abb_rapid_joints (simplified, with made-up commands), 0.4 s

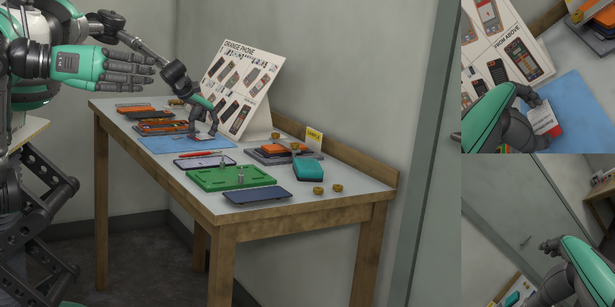R joints 21 18 55 139 -105 91 -121, 393 -346 1167, 54 82 -20, 84 -54 9, 96, tips 15 -12 123, 21 106 124, 4 106 125, -13 107 122, -28 104 102. L joints 93 79 -103 122 41 -74 94, 471 357 843, 0 0 -100, -77 -63 0, 52, tips 15 -15 124, 23 -81 126, 7 -84 125, -10 -40 59, -22 -40 54. Torso joints 227. Camera 645 -1410 1354, -4 95 -31, 100 7 7
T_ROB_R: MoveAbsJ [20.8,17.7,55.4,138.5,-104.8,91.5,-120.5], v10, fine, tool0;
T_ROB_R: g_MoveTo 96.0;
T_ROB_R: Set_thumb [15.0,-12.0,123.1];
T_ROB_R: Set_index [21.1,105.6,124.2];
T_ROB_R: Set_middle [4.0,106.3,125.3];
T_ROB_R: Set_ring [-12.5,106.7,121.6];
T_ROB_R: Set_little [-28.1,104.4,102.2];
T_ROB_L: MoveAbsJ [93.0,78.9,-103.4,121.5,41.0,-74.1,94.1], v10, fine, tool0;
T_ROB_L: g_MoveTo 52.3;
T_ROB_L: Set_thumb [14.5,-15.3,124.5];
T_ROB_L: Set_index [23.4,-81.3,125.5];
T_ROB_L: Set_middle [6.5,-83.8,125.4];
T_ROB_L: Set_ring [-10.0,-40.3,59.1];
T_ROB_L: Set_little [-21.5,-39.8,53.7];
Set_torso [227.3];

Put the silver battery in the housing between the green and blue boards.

T_ROB_R: MoveAbsJ [20.8,17.7,55.4,138.6,-104.8,91.5,-120.5], v10, fine, tool0;
T_ROB_L: MoveAbsJ [94.3,81.2,-102.0,123.3,42.8,-73.8,89.8], v40, fine, tool0;
T_ROB_L: g_MoveTo 37.4;
T_ROB_L: Set_thumb [15.6,-31.1,121.4];
T_ROB_L: Set_index [22.6,-76.1,125.3];
T_ROB_L: Set_middle [6.5,-74.5,124.0];
T_ROB_L: Set_ring [-10.0,-41.5,56.7];
T_ROB_L: Set_little [-21.4,-41.0,51.2];
